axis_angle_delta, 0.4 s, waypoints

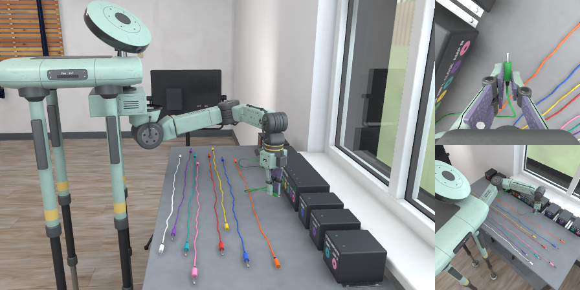R 635 -329 78, 1 -1 -100, -91 -40 0, 11. Base. Camera 155 -1431 597, 24 93 -29, 97 -25 0

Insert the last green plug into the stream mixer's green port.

position: 0.6 7.7 0.3; rotation: 0.00 0.01 1.00 25.5; gripper: 0.0
base: 0.0 0.0 0.0
